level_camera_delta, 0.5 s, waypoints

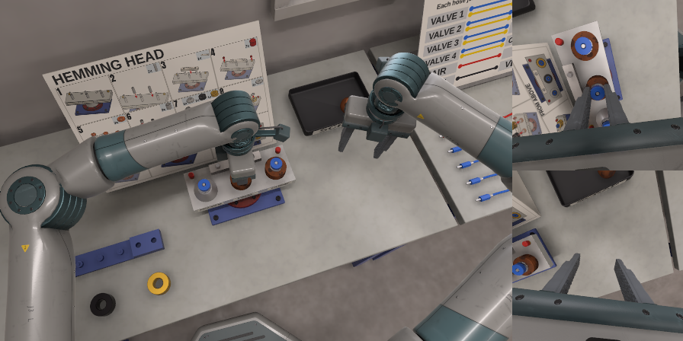R 240 776 373, 0 100 0, 98 0 -21, 70. L -32 812 325, 0 100 0, 19 0 -98, 26. Base. Camera 959, 0 93 38, 100 0 0

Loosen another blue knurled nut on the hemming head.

R500500500500500500500 L499500499499364500494 B500500500
